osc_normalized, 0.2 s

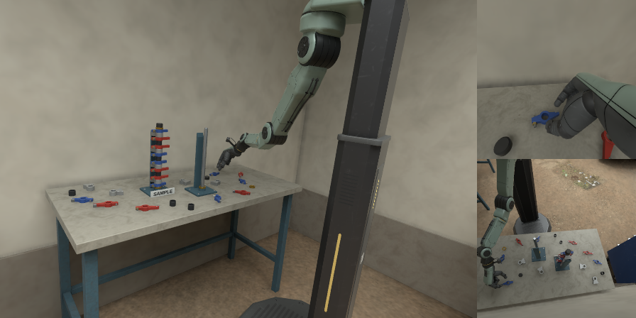R 721 -332 797, 31 36 -88, 75 -66 0, 22, tips 20 26 149, 20 83 150, 8 52 88, -14 49 78. Base. Camera -264 945 1205, 54 -81 -21, -82 -57 9

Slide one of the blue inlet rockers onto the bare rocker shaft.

[0.001, 0.000, -0.007, 0.000, 0.000, 0.000, 0.58, 0.000, -0.007, 0.000, -0.006, 0.022, 0.001, 0.000, 0.005, 0.007, 0.000, 0.000, 0.000, 0.000, 0.000, 0.000]
